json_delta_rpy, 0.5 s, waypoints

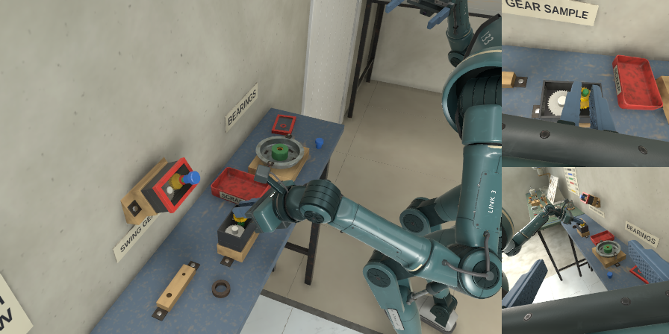R 329 -49 1146, 14 96 -25, 99 -13 8, 110. L 379 560 899, 82 5 -57, 6 -100 1, 13. Camera -31 1033 1530, 49 -60 -64, -78 -63 0

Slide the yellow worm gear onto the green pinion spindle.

{"left": {"position": {"x": 0.2, "y": -0.2, "z": -12.6}, "grip": 0.00}}
